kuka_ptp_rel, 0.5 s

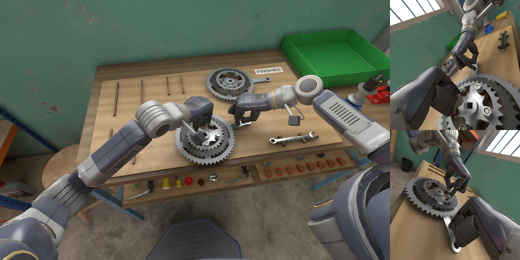R joints 74 67 -93 90 120 -60 -65, 454 -204 30, 4 34 -94, 37 87 33, 0, tips 21 43 81, 20 32 117, 6 44 74, -10 40 66, -23 39 60. L joints 20 41 -70 103 32 -57 16, 455 -107 50, 15 -30 -94, -62 71 -33, 0, tips 21 -44 80, 17 -47 124, 6 -44 74, -10 -40 67, -22 -39 60. Torso joints 507. Base. Camera 101 -9 537, 55 -8 -83, -15 -99 0

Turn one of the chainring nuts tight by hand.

R: PTP_REL {A1 -0.30, A2 0.05, A3 0.01, A4 -0.15, A5 -0.05, A6 0.11, A7 0.15}
R: SET_index({index_x -1.1, index_y 3.8, index_z 0.9})
L: PTP_REL {A1 2.52, A2 0.79, A3 0.74, A4 2.67, A5 2.66, A6 -2.37, A7 -1.24}
L: SET_index({index_x 0.5, index_y 2.0, index_z -0.4})
SET_base({forward -0.3, left -0.4, turn_left -0.06})
